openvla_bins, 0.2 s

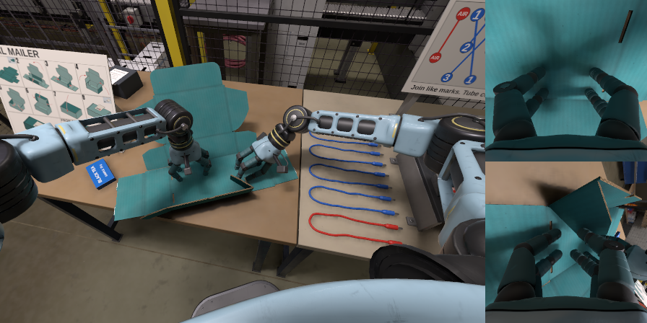R 4 31 631, -64 62 45, -68 -19 -71, 22, tips 19 -14 131, 19 24 134, -19 14 131, -19 -14 131. L -159 29 658, 0 58 81, -96 22 -16, 62, tips 18 41 131, 19 -37 130, -19 -37 131, -19 39 131. Base. Camera 566, 0 -59 -81

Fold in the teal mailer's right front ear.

121 136 123 128 127 126 39 128 128 128 128 124 127 128 128 128 128 128 128 128 128 128 128 128 128 153 128 128 128 128 128 128 128 128 128 128 128 128 128 128 128
